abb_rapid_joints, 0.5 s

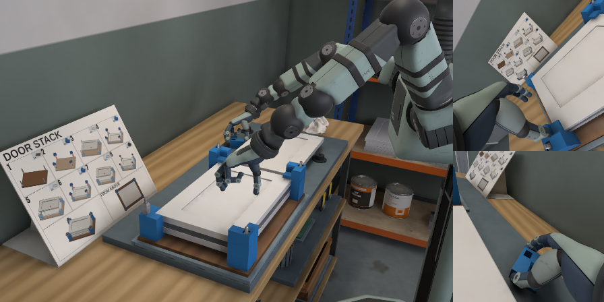R joints 101 40 23 64 -17 -24 -28, 621 -291 48, -6 49 -87, 99 14 1, 46, tips 13 10 104, 20 69 105, 5 69 105, -8 34 52. L joints 155 20 -25 109 -16 -10 -32, 509 374 217, 0 0 -100, -99 11 0, 63, tips 12 -1 105, 20 -76 105, 5 -77 106, -8 -33 55. Torso joints 705. Base. Camera 381 1291 716, 16 -90 -41, -98 -19 3
T_ROB_R: MoveAbsJ [101.0,40.2,23.4,64.4,-17.1,-24.3,-28.1], vmax, fine, tool0;
T_ROB_R: g_MoveTo 46.5;
T_ROB_R: Set_thumb [12.7,9.6,104.5];
T_ROB_R: Set_index [19.9,68.6,105.3];
T_ROB_R: Set_middle [5.1,68.7,105.2];
T_ROB_R: Set_ring [-8.5,33.8,51.8];
T_ROB_L: MoveAbsJ [155.2,20.3,-24.7,108.5,-16.4,-10.2,-31.8], vmax, fine, tool0;
T_ROB_L: g_MoveTo 62.5;
T_ROB_L: Set_thumb [12.0,-1.4,104.7];
T_ROB_L: Set_index [20.1,-76.4,105.4];
T_ROB_L: Set_middle [5.0,-76.6,105.8];
T_ROB_L: Set_ring [-8.4,-33.5,55.4];
Set_torso [704.8];
Set_base [0.0,0.0,0.0];

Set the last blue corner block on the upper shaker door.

T_ROB_R: MoveAbsJ [108.0,41.1,21.2,68.9,-14.5,-25.4,-27.4], vmax, fine, tool0;
T_ROB_R: g_MoveTo 31.8;
T_ROB_R: Set_thumb [13.7,33.4,99.6];
T_ROB_R: Set_index [19.0,57.4,103.7];
T_ROB_R: Set_middle [4.5,56.3,102.3];
T_ROB_R: Set_ring [-8.4,34.6,48.6];
T_ROB_L: MoveAbsJ [155.2,20.3,-24.7,108.6,-16.4,-10.2,-31.8], vmax, fine, tool0;
T_ROB_L: g_MoveTo 62.6;
T_ROB_L: Set_thumb [12.1,-1.5,104.7];
T_ROB_L: Set_index [20.0,-75.9,105.4];
T_ROB_L: Set_middle [4.9,-76.1,105.8];
T_ROB_L: Set_ring [-8.4,-33.5,54.9];
